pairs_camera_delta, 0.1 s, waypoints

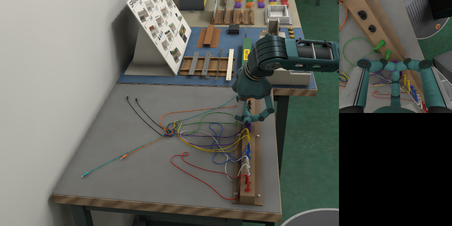R 217 22 1116, 5 84 54, 35 49 -80, 1, tips 0 -8 136, 7 4 136, -9 5 136. Base. Camera 677, -6 -84 -54

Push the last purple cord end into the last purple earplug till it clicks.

position x=+3 y=+6 z=+4 rotation rx=+0.0 ry=-0.1 rz=+0.1 grip=-1 thumb thumb_x=+0 thumb_y=+13 thumb_z=-10 index index_x=-16 index_y=-9 index_z=-15 middle middle_x=+17 middle_y=-10 middle_z=-15 | base forward=-1 left=+0 turn_left=+0.0
